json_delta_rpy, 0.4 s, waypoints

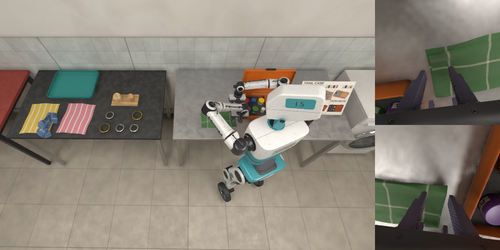R 460 -28 47, -18 11 -98, -39 -92 -3, 47. L 376 7 47, 20 -5 -98, 40 92 3, 48. Base. Camera -272 708 1530, 45 -19 -87, -40 -92 -1

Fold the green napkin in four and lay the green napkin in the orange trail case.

{"right": {"position": {"x": 0.6, "y": -1.8, "z": -31.8}, "rotation": {"roll": 0.6, "pitch": -0.2, "yaw": -0.7}, "grip": 0.33}, "left": {"position": {"x": -1.1, "y": -0.6, "z": -31.9}, "rotation": {"roll": 0.0, "pitch": -0.6, "yaw": -0.3}, "grip": 0.33}, "base": {"forward": -0.1, "left": 0.0, "turn_left": 0.0}}
